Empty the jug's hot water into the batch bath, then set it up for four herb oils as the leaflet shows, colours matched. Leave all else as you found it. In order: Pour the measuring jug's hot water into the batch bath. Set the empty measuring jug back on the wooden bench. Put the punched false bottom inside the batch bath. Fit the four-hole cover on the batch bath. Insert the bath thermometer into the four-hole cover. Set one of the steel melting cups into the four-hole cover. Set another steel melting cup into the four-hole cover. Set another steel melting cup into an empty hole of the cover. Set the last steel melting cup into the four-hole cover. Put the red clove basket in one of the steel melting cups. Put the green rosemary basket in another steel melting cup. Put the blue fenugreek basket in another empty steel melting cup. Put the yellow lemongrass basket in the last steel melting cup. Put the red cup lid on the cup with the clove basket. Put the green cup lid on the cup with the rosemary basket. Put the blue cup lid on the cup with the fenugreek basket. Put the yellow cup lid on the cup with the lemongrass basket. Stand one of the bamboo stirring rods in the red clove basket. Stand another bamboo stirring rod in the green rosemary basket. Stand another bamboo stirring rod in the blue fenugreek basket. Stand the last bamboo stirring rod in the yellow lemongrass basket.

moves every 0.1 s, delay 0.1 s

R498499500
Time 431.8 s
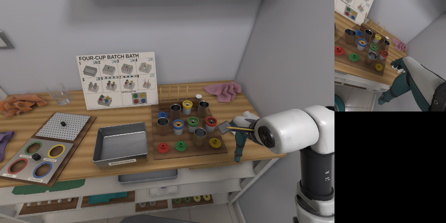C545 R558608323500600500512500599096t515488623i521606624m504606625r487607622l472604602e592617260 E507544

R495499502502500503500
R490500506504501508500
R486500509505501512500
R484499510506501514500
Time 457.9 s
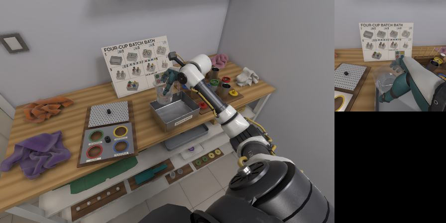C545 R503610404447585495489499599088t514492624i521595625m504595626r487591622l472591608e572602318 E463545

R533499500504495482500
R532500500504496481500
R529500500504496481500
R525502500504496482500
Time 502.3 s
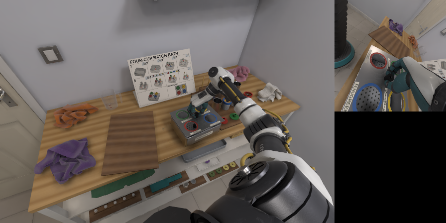C544 R543645391499600500402499481015t515533624i524561625m506563626r490542556l478542551e578593321 E463545

hold
hold
hold
hold
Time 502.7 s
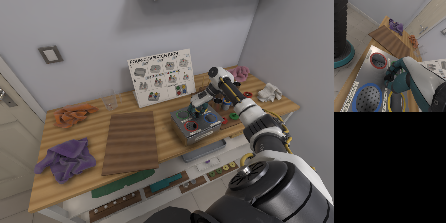C544 R543645391500600500402500481015t515533624i524561625m506563626r490542556l478542551e578593321 E463545

hold
R499496498
hold
hold
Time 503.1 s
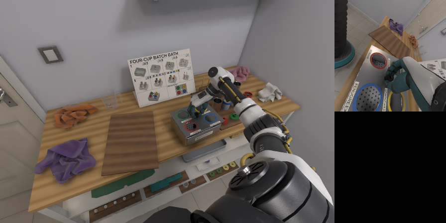C544 R542645391500600500402500481015t515533624i524561625m506563626r490542556l478542551e578593321 E463545

R500497498
hold
hold
R500501498500499502500
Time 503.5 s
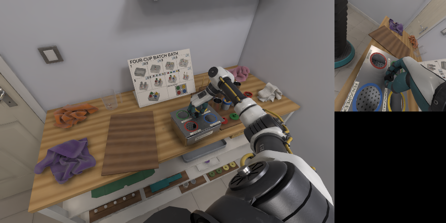C544 R543645391500600500402500481015t515533624i524561625m506563626r490542556l478542551e578593321 E463545

R501505497500499504500
R501507497500499504500
R500507498500499502500
R499506499
